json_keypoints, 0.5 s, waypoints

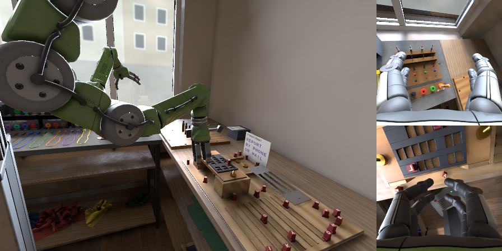R 476 -160 105, 11 -6 -99, -53 -85 -1, 20, tips 18 -18 147, 18 18 147, -18 19 146, -18 -18 146. L 497 572 352, 59 52 -62, 78 -57 26, 126, tips 18 74 147, 18 -74 147, -18 -74 147, -18 74 147. Base. Camera 3 -591 425, 65 71 -27, 75 -66 5
{"right": {"points": [462.3, -152.5, 223.7, 486.2, -142.5, 104.7, 464.9, -177.0, 104.5], "thumb": [18.4, -18.3, 146.5], "index": [18.4, 18.2, 146.8], "middle": [-18.4, 18.6, 146.5], "ring": [-18.4, -18.3, 146.4]}, "left": {"points": [426.7, 509.7, 426.3, 554.2, 530.5, 371.1, 440.5, 614.2, 333.4], "thumb": [18.4, 74.0, 146.6], "index": [18.4, -74.1, 146.5], "middle": [-18.4, -74.1, 146.5], "ring": [-18.4, 74.1, 146.5]}, "base": [0.0, 0.0, 0.000]}

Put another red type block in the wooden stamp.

{"right": {"points": [450.1, -161.7, 171.1, 479.0, -157.0, 53.0, 455.4, -190.1, 52.9], "thumb": [18.4, -18.4, 147.1], "index": [18.4, 18.3, 147.1], "middle": [-18.4, 18.9, 146.9], "ring": [-18.4, -18.1, 146.5]}, "left": {"points": [427.7, 508.9, 426.8, 555.0, 529.6, 371.0, 441.2, 613.3, 333.8]}, "base": [0.5, 0.2, 0.000]}
